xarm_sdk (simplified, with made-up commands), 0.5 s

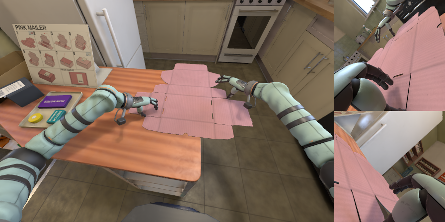R 707 -181 828, 37 37 -85, 61 59 53, 81, tips 13 -11 103, 18 89 104, 3 90 105. L 534 153 820, 15 -18 -97, -61 75 -24, 48, tips 13 -9 105, 18 -69 106, 4 -70 105. Base. Head 9 38. Camera 203 12 1262, 61 12 -79, 14 -99 -4
right.set_servo_cartesian([707.2, -180.9, 827.6, 148.2, -0.3, 134.4])
right.set_gripper_position(850)
right.move_thumb(13.1, -11.0, 103.1)
right.move_index(17.8, 89.0, 104.3)
right.move_middle(3.4, 89.7, 105.3)
left.set_servo_cartesian([534.2, 153.5, 820.1, -166.3, 0.1, -140.9])
left.set_gripper_position(507)
left.move_thumb(13.0, -9.0, 104.7)
left.move_index(17.7, -69.3, 105.5)
left.move_middle(3.5, -70.1, 105.3)
base.move(0.0, 0.0, 0.0)
head.move(8.6, 38.0)

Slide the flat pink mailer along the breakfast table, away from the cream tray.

right.set_servo_cartesian([712.0, -186.8, 833.2, 148.3, -0.3, 134.3])
right.move_thumb(13.3, -10.3, 103.2)
left.set_servo_cartesian([544.2, 162.1, 840.1, -164.4, -0.2, -140.7])
left.move_thumb(13.2, -9.5, 104.9)
left.move_middle(3.6, -70.3, 105.4)
